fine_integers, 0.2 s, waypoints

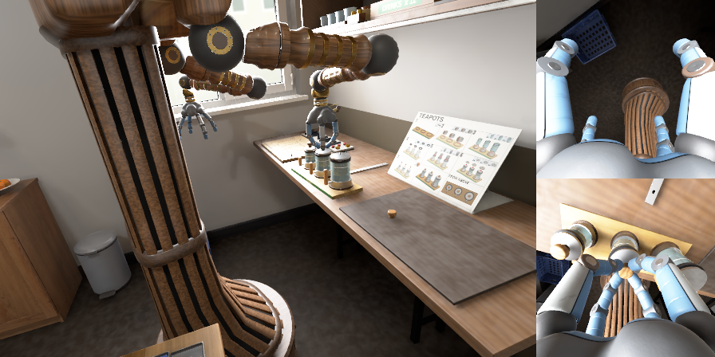R 640 56 166, 0 -1 -100, -64 -77 1, 20, tips 0 -20 177, 20 0 177, 0 20 177, -19 0 177. L 266 687 209, 0 0 -100, 100 7 0, 195, tips 0 110 179, 110 0 179, 0 -110 179, -110 0 179. Base. Camera -200 -908 570, 45 80 -39, 84 -52 -12
64029,5643,16618,29454,-10744,11,1965,0,-1957,17713,2038,-26,17705,-23,1968,17692,-1896,-32,17704,26630,68746,20912,-21360,-23025,-47,19540,0,10971,17885,10982,1,17879,-2,-10979,17881,-10983,0,17879,0,0,0

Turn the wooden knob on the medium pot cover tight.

64033,5622,15844,29435,-10731,-10,491,0,67,16484,-924,-27,15786,-34,-1083,15758,1050,-33,15774,26690,68751,20891,-21358,-23017,-33,19540,0,10971,17885,10982,0,17879,-1,-10982,17880,-10983,0,17879,1,7,2
